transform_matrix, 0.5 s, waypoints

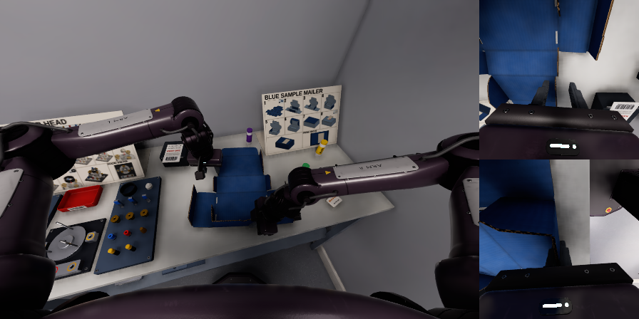R 341 -47 25, 5 38 -93, -100 -4 -7, 3. L 516 112 121, 20 -5 -98, 6 100 -4, 40. Base. Head 0 49. Camera 134 0 624, 66 0 -76, 0 -100 0
right matrix: 0.064 -0.997 0.047 0.341 -0.926 -0.042 0.375 -0.047 -0.372 -0.068 -0.926 0.025; gripper: 0.003
left matrix: -0.978 0.055 0.199 0.516 0.047 0.998 -0.046 0.112 -0.201 -0.035 -0.979 0.121; gripper: 0.040
base: 0.000 0.000 0.000
head: 0.001 0.852

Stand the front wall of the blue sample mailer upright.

right matrix: 0.003 -0.997 0.073 0.341 -0.928 0.025 0.371 -0.030 -0.372 -0.069 -0.926 0.023; gripper: 0.005
left matrix: -0.978 0.058 0.199 0.516 0.050 0.998 -0.045 0.111 -0.201 -0.034 -0.979 0.121
head: -0.001 0.850
